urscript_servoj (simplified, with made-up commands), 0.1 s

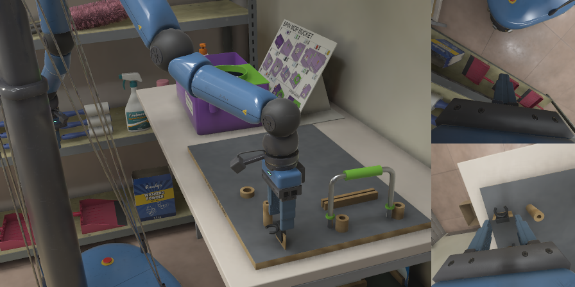R joints 82 32 50 0 -81 -61, 150 -741 887, 0 0 -100, 36 93 0, 51. L joints 92 -8 60 0 -52 0, 73 431 671, 0 0 -100, -100 -3 0, 0. Torso joints 820. Base. Camera -473 -1397 1487, 52 74 -43, 80 -60 -6
right: servoj([1.4358, 0.5513, 0.8695, -0.0051, -1.4192, -1.0708])
right: rq_move(116)
left: servoj([1.6021, -0.1337, 1.0390, -0.0012, -0.9031, -0.0009])
left: rq_move(255)
set_torso([0.820])
set_base([0.000, 0.000, 0.0000])

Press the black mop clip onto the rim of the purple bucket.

right: servoj([1.4367, 0.5585, 0.8551, -0.0050, -1.4122, -1.0717])
left: servoj([1.6024, -0.1343, 1.0401, -0.0010, -0.9033, -0.0013])
set_base([0.000, 0.000, 0.0001])
